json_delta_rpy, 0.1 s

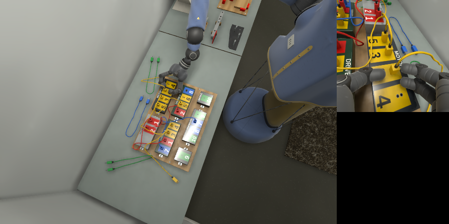R 800 103 912, 57 49 -66, 75 -64 17, 29, tips 0 -26 158, 15 24 160, -15 26 160. Base. Camera 724 614 2005, 5 -32 -95, -100 -1 -5

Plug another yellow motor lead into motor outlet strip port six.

{"arm": {"position": {"x": -3.3, "y": -8.1, "z": 6.8}}, "base": {"forward": -0.1, "left": -0.1, "turn_left": 0.0}}
